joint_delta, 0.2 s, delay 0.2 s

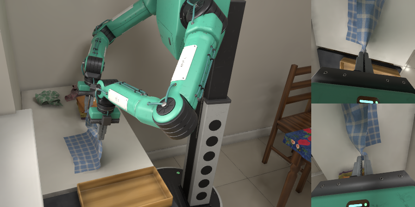R joints 51 21 -85 103 42 -86 -18, 479 -8 932, 17 2 -98, 97 16 18, 6. L joints 44 52 -81 120 42 -78 -11, 439 224 931, 16 2 -99, -97 -15 -17, 2. Torso joints 838. Base. Camera 501 1206 1633, -24 -84 -49, -97 23 7

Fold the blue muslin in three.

R459509471518451516529498 L450501476511433521535498 B500500500
